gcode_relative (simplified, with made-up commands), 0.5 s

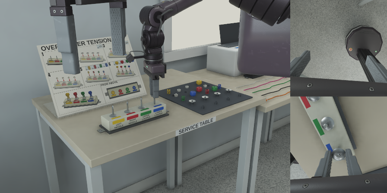R 469 -207 939, 0 0 -100, 67 -74 0, 26. L 286 393 1221, 0 0 -100, 0 -100 0, 110. Base. Camera 37 742 1308, 42 -84 -34, -90 -43 -3

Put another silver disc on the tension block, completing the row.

T1 G91 G1 X0.4 Y-0.2 Z-9.3 A0.0 B0.0 C0.0 S0.3
